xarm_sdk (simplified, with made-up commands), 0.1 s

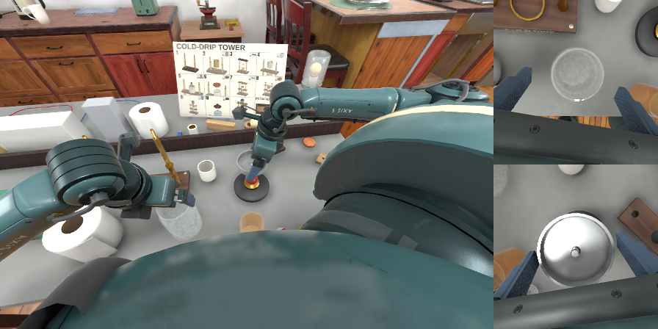R 355 -276 136, 22 21 -95, 70 -71 0, 102. L 360 -25 176, 26 -20 -94, -63 -77 -1, 110. Base. Head -38 50. Camera 90 -47 541, 51 -39 -77, -61 -79 0
right.set_servo_cartesian([355.0, -275.5, 136.5, 179.8, -17.4, 44.6])
right.set_gripper_position(789)
left.set_servo_cartesian([360.4, -25.2, 175.5, -179.5, -19.5, -39.4])
left.set_gripper_position(846)
base.move(0.0, 0.0, 0.0)
head.move(-37.9, 50.1)

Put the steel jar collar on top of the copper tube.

right.set_servo_cartesian([354.8, -275.3, 136.5, 179.8, -17.4, 44.6])
right.set_gripper_position(831)
left.set_servo_cartesian([360.4, -25.1, 175.7, -179.5, -19.5, -39.4])
base.move(0.1, 0.2, 0.0)
head.move(-37.8, 50.0)
